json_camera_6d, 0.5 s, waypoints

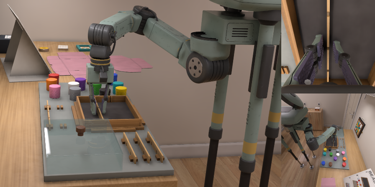R -140 48 1554, -6 95 30, 97 -1 23, 20. Base. Camera 576, 6 -95 -30
{"arm": {"position": [-0.140, 0.048, 1.554], "rotation": [-0.221, -0.307, 0.926, 0.973, -0.008, 0.229], "gripper": 0.020}, "base": [0.000, 0.000, 0.000]}

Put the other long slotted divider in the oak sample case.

{"arm": {"position": [-0.143, 0.021, 1.544], "rotation": [-0.221, -0.306, 0.926, 0.973, -0.007, 0.229], "gripper": 0.020}, "base": [0.000, 0.000, 0.000]}
